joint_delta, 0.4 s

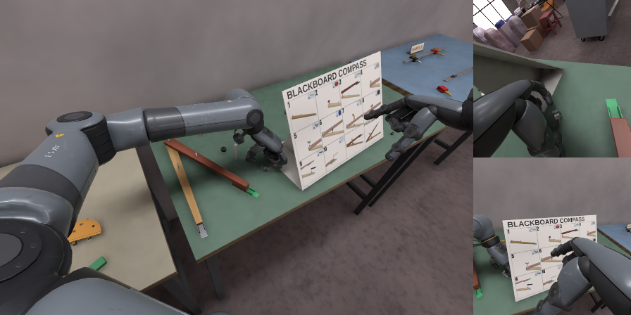R joints -48 137 48 112 138 -23 22, 564 -153 244, -12 49 -87, 97 25 1, 71, tips 17 -13 122, 29 105 124, 6 44 75, -13 40 67. L joints 56 51 -63 94 89 -58 -25, 581 94 25, -9 10 -99, -28 95 12, 31, tips 17 -13 110, 27 -78 110, 6 -44 75, -13 -40 67. Torso joints 617. Base. Head 19 49. Camera 124 26 570, 62 22 -75, 33 -94 0

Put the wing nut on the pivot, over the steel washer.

R500500500500500500500499t500500500i500501500m500500500r500500499 L511489477505448501546495t500497498i500503498m500500499r500500499
